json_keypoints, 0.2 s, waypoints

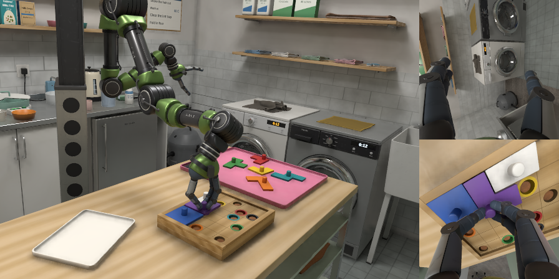R 236 -740 64, 6 2 -100, 98 18 6, 6, tips 0 -13 144, 12 10 147, -12 10 146. L 519 271 274, 88 16 -44, -44 -8 -90, 126, tips 0 75 145, 12 -74 147, -12 -74 147. Base. Camera -104 -1622 548, 35 89 -29, 94 -34 7
{"right": {"points": [228.9, -742.9, 184.1, 223.3, -742.5, 63.6, 248.5, -737.9, 65.2], "thumb": [0.0, -12.6, 144.5], "index": [11.5, 10.3, 146.5], "middle": [-11.5, 10.3, 146.3]}, "left": {"points": [412.9, 251.6, 326.8, 487.0, 264.9, 208.1, 550.6, 276.4, 339.1], "thumb": [0.0, 75.2, 145.4], "index": [11.5, -74.1, 146.5], "middle": [-11.5, -74.1, 146.5]}, "base": [0.0, 0.0, 0.000]}

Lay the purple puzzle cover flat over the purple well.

{"right": {"points": [227.9, -740.3, 181.0, 225.1, -739.3, 60.6, 244.7, -735.8, 61.8], "thumb": [0.0, 6.5, 135.5], "index": [11.5, -7.6, 137.7], "middle": [-11.5, -6.5, 138.3]}, "left": {"points": [412.9, 251.7, 326.7, 487.0, 265.0, 208.1, 550.6, 276.5, 339.1]}}
